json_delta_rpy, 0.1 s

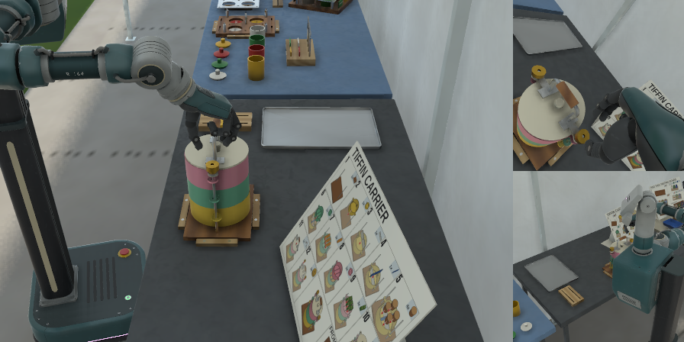R 384 -530 252, -1 1 -100, 99 15 -1, 39, tips 15 20 124, 23 74 125, 6 74 126, -10 40 66, -21 39 59. Base. Camera 250 -1507 867, 18 80 -58, 97 -23 -1

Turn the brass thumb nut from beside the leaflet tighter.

{"arm": {"position": {"x": -0.6, "y": -0.3, "z": -7.2}}}
